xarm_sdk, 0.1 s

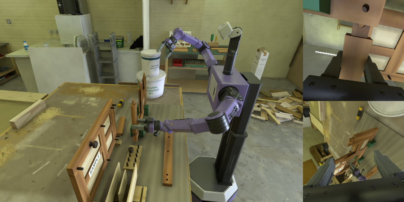R 513 -227 452, 58 42 -70, -55 -43 -71, 94. L 645 323 168, 100 -1 0, 1 100 0, 50. Base. Camera 453 1203 866, 9 -86 -51, -100 -10 0
right.set_servo_cartesian([512.8, -226.9, 452.3, -134.4, -0.9, -53.3])
right.set_gripper_position(847)
left.set_servo_cartesian([644.7, 322.9, 167.9, -36.1, 89.7, -36.8])
left.set_gripper_position(449)
base.move(0.0, 0.0, 0.0)

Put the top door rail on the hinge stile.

right.set_servo_cartesian([512.5, -227.2, 452.3, -134.3, -0.9, -53.3])
right.set_gripper_position(850)
left.set_servo_cartesian([644.8, 322.9, 160.7, -29.6, 89.6, -30.3])
left.set_gripper_position(359)
base.move(0.2, 0.0, 0.0)
